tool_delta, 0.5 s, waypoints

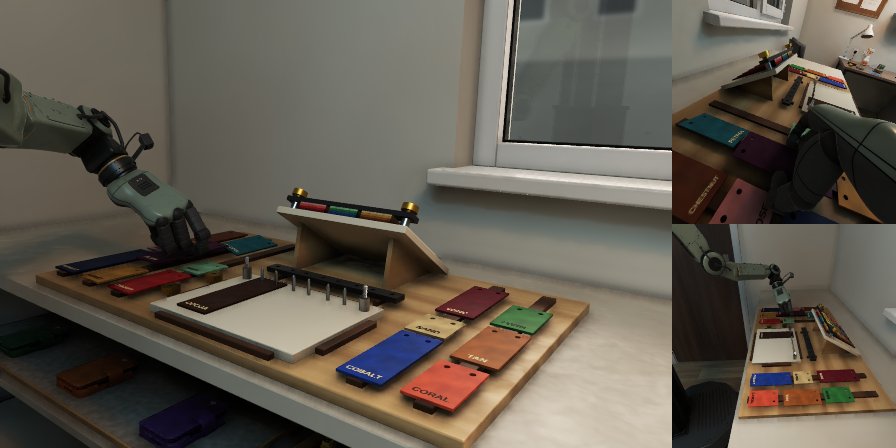R -259 246 943, 22 93 30, 80 0 -60, 29, tips 22 23 130, 22 89 131, 8 53 78, -14 50 70. Camera 277, 0 20 98, 100 -3 0

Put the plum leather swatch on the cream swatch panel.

R500556460500500500485t500503499i500496499m500500500r500500500
